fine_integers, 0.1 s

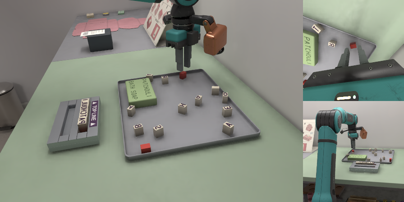R 799 231 52, 0 0 -100, 67 75 0, 26. Camera 769 -464 349, -10 85 -52, 99 7 -8
79933,23056,5221,11203,29336,-26,2595

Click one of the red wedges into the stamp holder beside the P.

79978,23043,3728,11206,29337,-26,2594
